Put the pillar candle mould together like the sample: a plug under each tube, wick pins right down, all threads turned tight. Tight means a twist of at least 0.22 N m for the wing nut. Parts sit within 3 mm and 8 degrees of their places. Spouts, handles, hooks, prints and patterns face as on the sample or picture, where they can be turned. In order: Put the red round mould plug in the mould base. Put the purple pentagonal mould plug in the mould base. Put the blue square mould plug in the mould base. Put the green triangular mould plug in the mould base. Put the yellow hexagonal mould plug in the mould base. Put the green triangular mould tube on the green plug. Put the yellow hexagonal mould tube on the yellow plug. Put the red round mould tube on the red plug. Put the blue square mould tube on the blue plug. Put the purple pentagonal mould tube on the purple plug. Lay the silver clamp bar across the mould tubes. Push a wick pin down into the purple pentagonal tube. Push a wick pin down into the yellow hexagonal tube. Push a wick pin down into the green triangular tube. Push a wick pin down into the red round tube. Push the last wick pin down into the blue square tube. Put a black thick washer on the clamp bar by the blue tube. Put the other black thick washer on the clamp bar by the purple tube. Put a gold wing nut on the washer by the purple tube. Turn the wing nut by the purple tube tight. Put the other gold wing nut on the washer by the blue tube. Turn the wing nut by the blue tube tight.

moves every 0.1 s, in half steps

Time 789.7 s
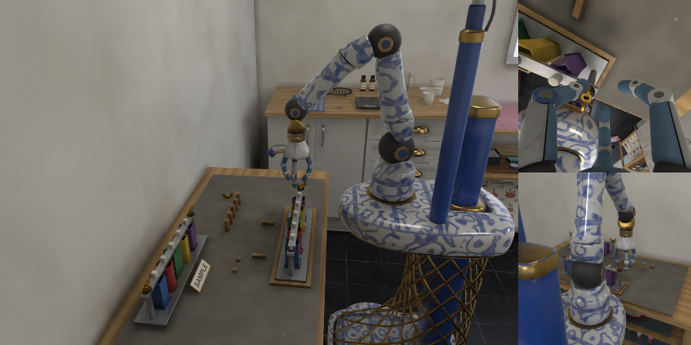C527 R524664567500600499520501598046t500466647i526515646m474515646e585549556

R518500543501512502500
R535500532501512502500t500503499
R548500512500512500500t500504499
R550500492500512500500t500505499
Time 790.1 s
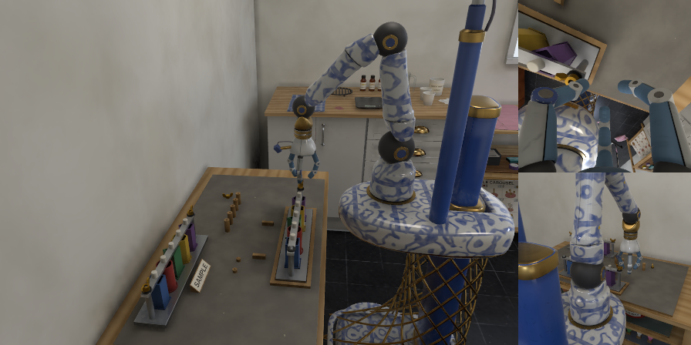C527 R530665573499600499528501596046t500466647i526515646m474515646e590549557

R539500472500512500500t500505499
R525500458500512500500t500503499
R502500451501512497500
R483502454499510498500
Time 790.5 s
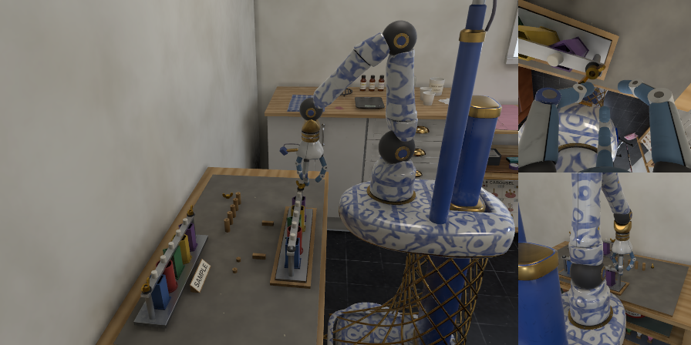C527 R534664564500600500538500593041t500475645i526515646m474515646e596548557

R466502472500510500500t500496501
R457500492500512500500t500495502
R459500514500512500500t500495502
R468500532498512501500t500495502
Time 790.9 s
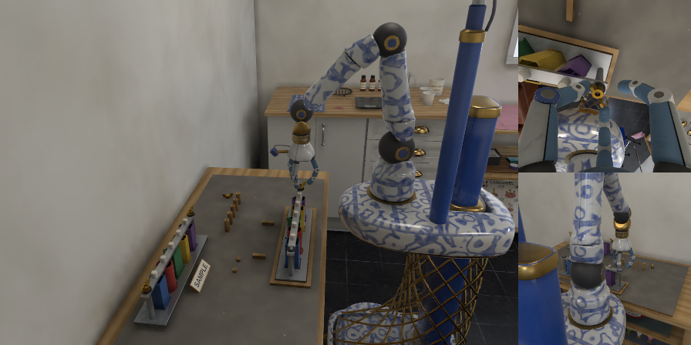C527 R527665564500600500545500589044t500470647i526515646m474515646e589549556

R489500543498512501500
R510500546500512500500
R531500534500512500500t500502499
R545500519501512502500t500504499
